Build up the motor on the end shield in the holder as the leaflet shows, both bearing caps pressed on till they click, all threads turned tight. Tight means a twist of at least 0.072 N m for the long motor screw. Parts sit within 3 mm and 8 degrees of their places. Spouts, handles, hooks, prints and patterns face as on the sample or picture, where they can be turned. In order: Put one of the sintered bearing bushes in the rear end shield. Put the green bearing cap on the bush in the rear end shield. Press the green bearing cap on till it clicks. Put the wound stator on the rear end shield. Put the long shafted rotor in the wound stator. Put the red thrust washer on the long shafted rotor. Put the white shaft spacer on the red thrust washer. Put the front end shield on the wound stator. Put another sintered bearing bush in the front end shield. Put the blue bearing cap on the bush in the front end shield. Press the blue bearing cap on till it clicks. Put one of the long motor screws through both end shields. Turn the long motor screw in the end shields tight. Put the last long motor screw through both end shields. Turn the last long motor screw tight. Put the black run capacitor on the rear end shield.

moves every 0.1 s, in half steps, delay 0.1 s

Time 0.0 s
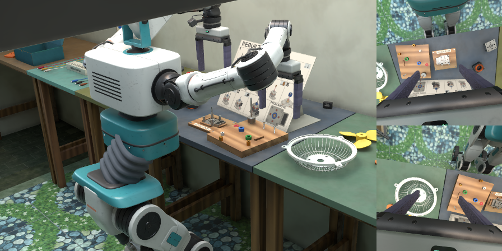C523 R561650620500600500434500575128e536592550 L512636691500600500434500575128e454582737

hold
R500496500 L500496500
R500486500e500486500 L500486500e500486500
R500472500e500472500 L500472500e500470500
R500462500e500462500 L500460500e500460500
R500452500e499456502 L500452500e501458498
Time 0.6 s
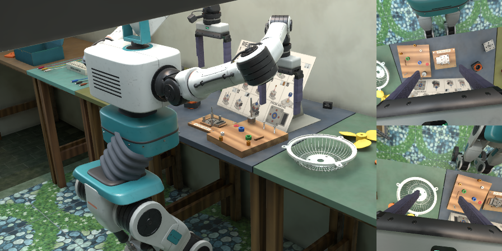C523 R561646620500600500434500575128e535589550 L512631691500600500434500575128e454578737

R500452500e497454501 L500452500e501458498
R500458500e500458500 L500458500e500460500
R500458500e500460500 L500458500e500458500
R500460500e500460500 L500460500e500458500
R500460500e500460500 L500460500e500460500
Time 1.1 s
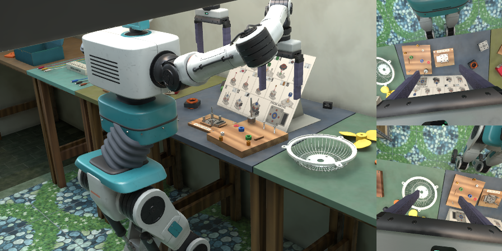C523 R561633620500600500434500575128e535577550 L512618691500600500434500575128e454567736

R500462500e500460500 L500462500e500460500
R500460500e500460500 L500460500e500460500
R500458500e500460500 L500460500e500460500
R500462500e500460500 L500462500e500460500
R500462500e500460500 L500460500e500460500
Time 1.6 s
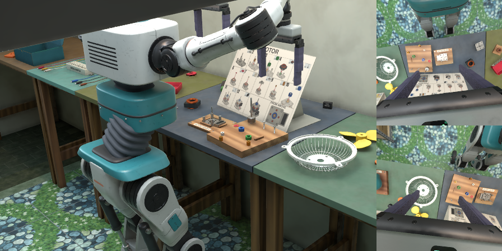C523 R561622620500600500434500575128e535565550 L512607691500600500434500575128e454555736

R500464500e502462501 L500464500e499462502
R500474500e503468499 L500474500e501466504
R500490500
hold
hold
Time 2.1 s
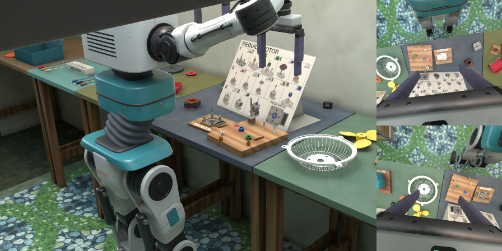C523 R561615620500600500434500575128e536557550 L512601691500600500434500575128e454546737

hold
hold
R500498500 L500498500
B497500493
B491500480
B484501464
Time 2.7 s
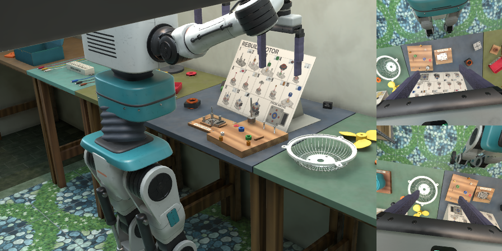C523 R561615619500600500434500575128e535557549 L512601690500600500434500576128e455547736

R498498495 B477501450
R498498495 L499498496 B472501440
B470501435
B471502434
B472502437
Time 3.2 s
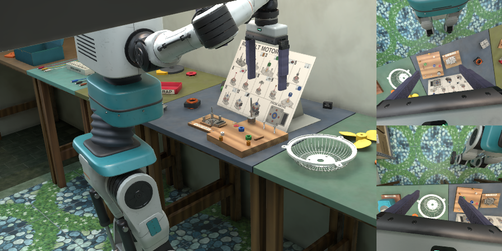C523 R544615587500600500450499587128e505557523 L511601666500600500450500587128e463547723

B476502445
B481501457
B488500472
R503502503 B495500488
R504502506 L502502505
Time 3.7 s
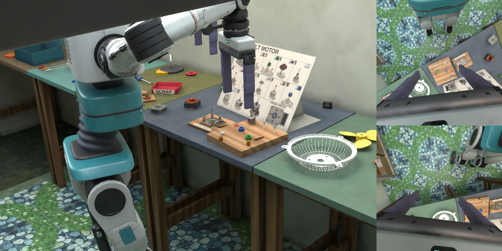C523 R523615560500600501467499595128e472557505 L505600644500600500468500595128e469547709

R503500503
hold
hold
L500512500500500500460
L504528501500498500460
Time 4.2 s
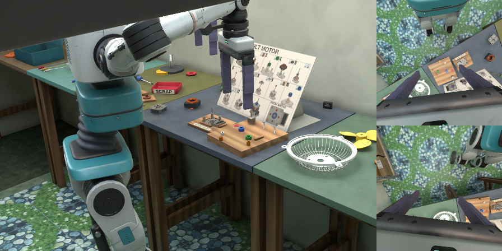C523 R523615560500600500468500595128e472557506 L505601645500600500468500595128e469547709

L508550503500494500460
L509570503500490500500
L509588503500488500500
L511598504500488500500
L513600505500488500500e514538507
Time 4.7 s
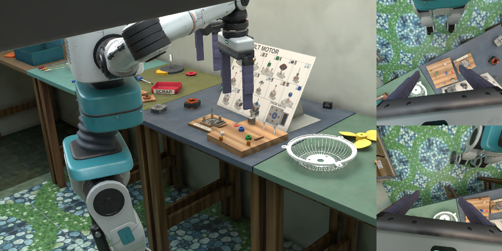C523 R523615560500600500468500595128e472557505 L507617645500600500462500592128e472554712

L513600505500486500460
L511600504501486498460
L511600504499486497460
L511598504498486499473
L511598504500488500500
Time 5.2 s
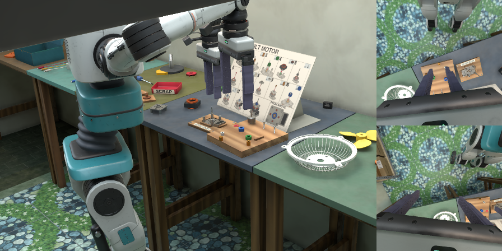C523 R523615560500600500468500595128e472557505 L510645646500600500450500587031e477566713

L513598505500488500500
L513594505500488500500
L509578503501488498500
L506562502501490498500e506526489
L506542502
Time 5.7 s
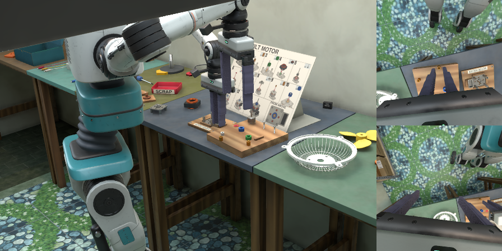C523 R523615560500600500468500595128e472557505 L513671648499600500440499580024e480580710

L504524501498498499500
L502510501
hold
hold
L502512501
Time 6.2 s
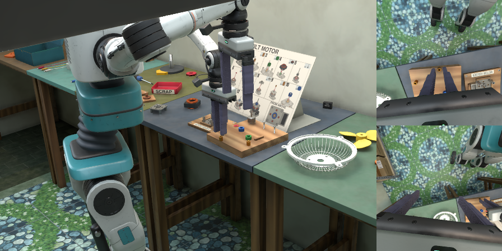C523 R523615560500600500468500595128e472557505 L514677648500600500438500578024e480583710

L504524501
L502526501
L500522500
hold
hold
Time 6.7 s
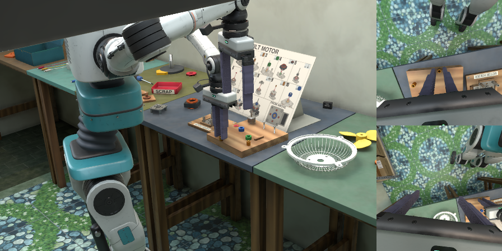C523 R523615560500600500468500595128e472557505 L514682648500600500438500578024e480586709

L500500500
L500500500500500500476
hold
hold
hold
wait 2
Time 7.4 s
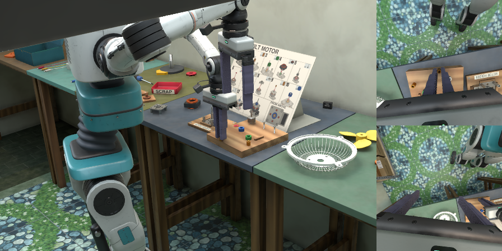C523 R523615560500600500468500595128e472557505 L514683648500600500438500578013e480586709

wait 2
L499488502
L500470506
L498448523
L493432542
L491434567
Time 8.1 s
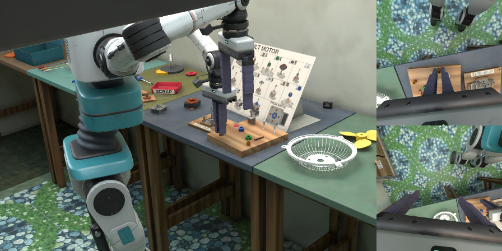C523 R523615560500600500468500595128e472557505 L514676650500600500438500578013e479583712

L488446587
L487454597
L485460601
L485474603e444478567
L487492603
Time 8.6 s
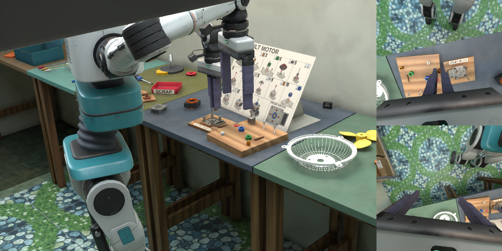C523 R523615560500600501468499595128e472557505 L511661674500600499438501578013e468573732

L487524595
L490552581
L493566555
L496564528
L498548512
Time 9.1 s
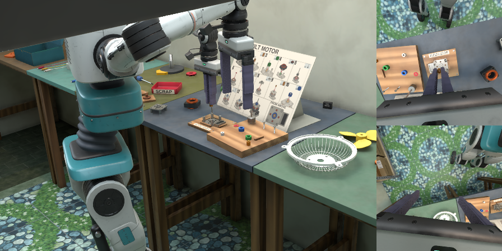C523 R523615560500600500468500595128e472557505 L508669697500600499438500578012e456577745

L501528503
L500514500
hold
L500500500
hold
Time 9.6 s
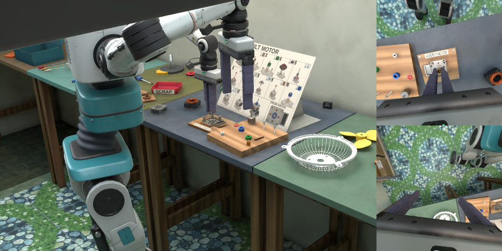C523 R523615560500600500468500595128e472557506 L508677699500600500438500578012e456581745

hold
L502512501
L504524501
L504530501
L502530501
L500524500
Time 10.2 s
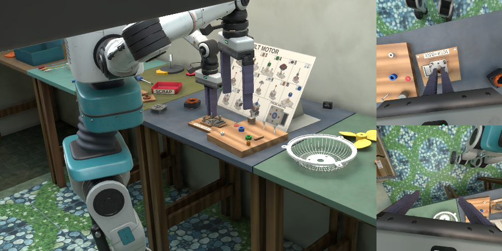C523 R523615560500600500468500595128e472557506 L508682699500600500438500578012e457583745

L500516500501498498500
L500508500
hold
hold
L500502500500500500510
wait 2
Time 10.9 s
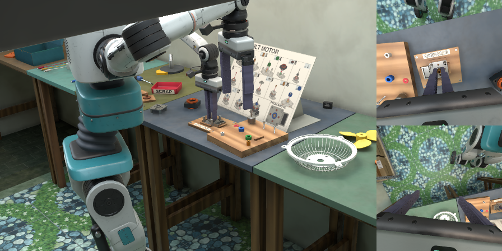C523 R523615560500600500468500595128e472557506 L508685699501600500437500578012e458585744

hold
hold
hold
L500492500
L500480500e500484500
L500460500500504500500e497474501
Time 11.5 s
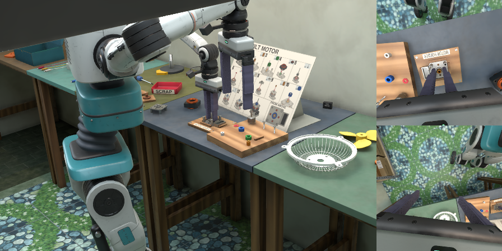C523 R523615560500600500468500595128e472557506 L508685699500600500437500578022e458585744

L500436500500512500500e492462504
L505420491500522500510e493462502
L514416478500530500500e506462489
L524428457499534502500
L536446441501536503500
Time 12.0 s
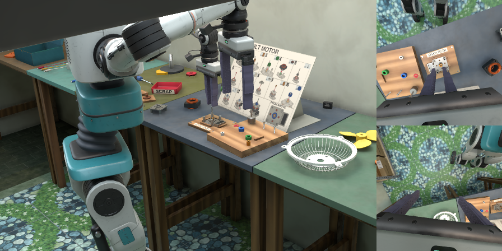C523 R523615560500600500468500595128e472557506 L510667697501600500450500587022e457576744

L542470430502538501500
L544496424500538500500
L544520424500536500500
L543534426500536500500
L543540428498538499500
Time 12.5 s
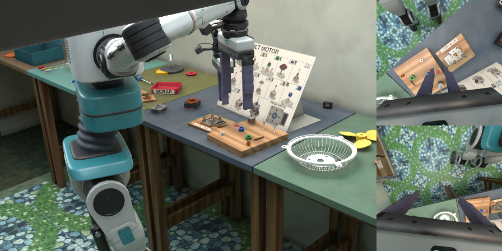C523 R523615560500600500468500595128e472557506 L521661678500600501483499599032e470575729

L544540429499538497500
L544540431499536497500
L542540430501536498500
L540536436501532498500
L534530446499528497500
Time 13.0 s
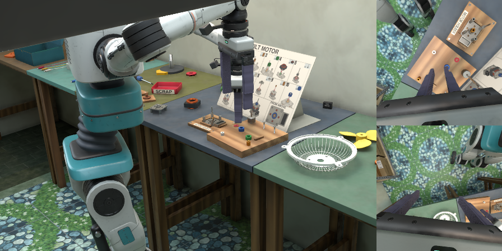C523 R523615560500600500468500595128e472557506 L533672658499600500519500598032e481586708

L525524460499522497500
L515516476501512498500
L508508488501506498500
hold
hold
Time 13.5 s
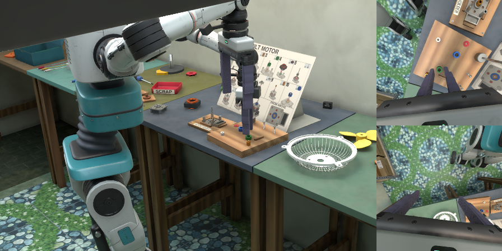C523 R523615560500600500468500595128e472557505 L538678648500600501536500593032e483592695

hold
hold
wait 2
L502500501
hold
hold
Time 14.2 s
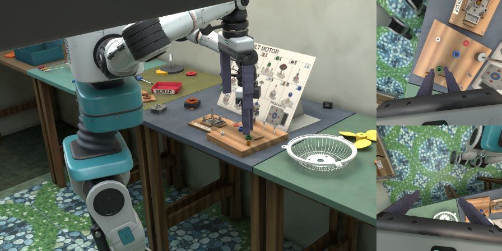C523 R523615560500600500468500595128e472557505 L539678648500600500536499593032e483592695

hold
L503512499
L503524499
L503528499
L502524501
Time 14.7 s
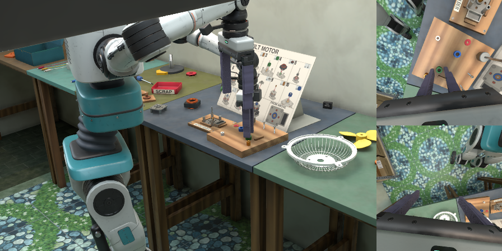C523 R523615560500600500468500595128e472557505 L539681648500600500536500593032e483593694

hold
L500504500
L500500500500500500468
hold
hold
hold
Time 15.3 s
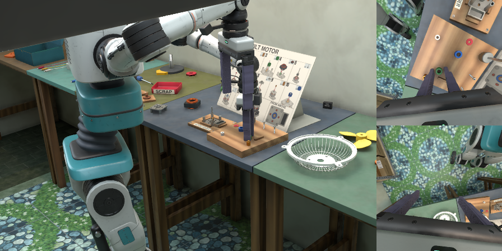C523 R523615560500600500468500595128e472557505 L539684648500600500536500593032e483595693

hold
hold
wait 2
L499486502
L496470505500498500500
L490448518500488500500
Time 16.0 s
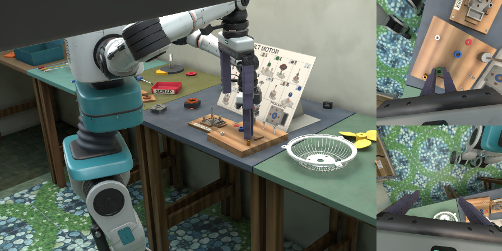C523 R523615560500600500468500595128e472557505 L539682648500600500536499593021e483595693

L480432533499476502500e496446554
L467434556499468502500
L454446575499466502500
L449454584499466502500
L448460588499466502500
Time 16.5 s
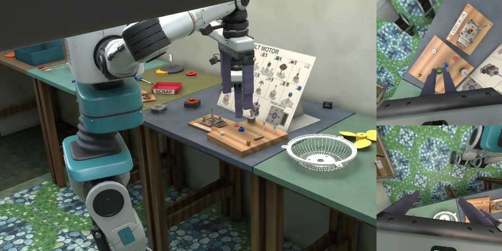C523 R523615560500600500468499595128e472557506 L531666662501600500511500599021e480582711

L445462589499466502500
L444464591499466502500
L446482591501466503500
L447506589501466503500e442490567
L452538581501466503500
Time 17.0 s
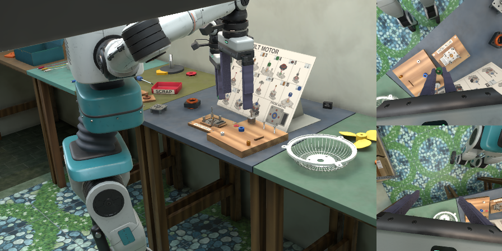C523 R523615560500600501468499595128e472557506 L516658687501600500479500598021e465573736

L462564565499466502500
L475574540499472502500
L490566518500478500500
L498548506503484499500
L499530502503490499500
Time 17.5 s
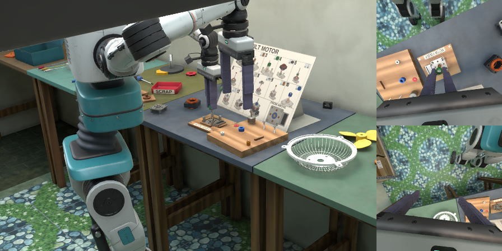C523 R523615560500600500468500595128e472557505 L508674699500600500453500588021e456580746

L500514500500496500500
L500504500
hold
hold
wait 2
L500512500
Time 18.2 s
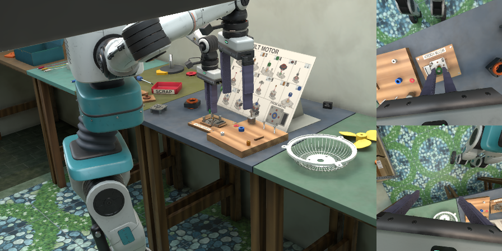C523 R523615560500600500468500595128e472557505 L509677699500600500451500587021e456582745

L500524500
L500528500
L500526500
L500522500
L500516500
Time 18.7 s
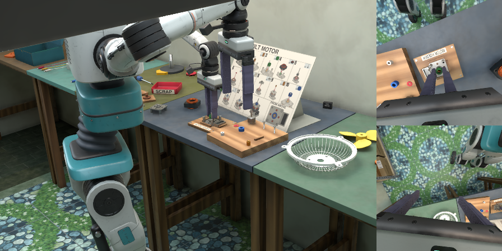C523 R523615560500600500468500595128e472557505 L509683699500600500451500587021e457585745

L500510500
hold
hold
L500500500500500500510
L500500500500500500506
hold
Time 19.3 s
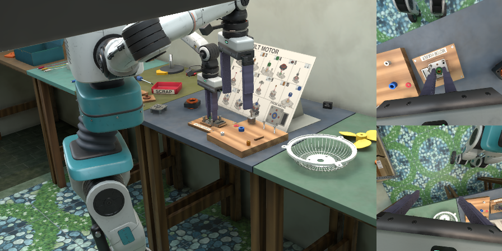C523 R523615560500600500468500595128e472557505 L509685699500600500451500587024e458586744

hold
hold
L500492500
L500484500
L500482500
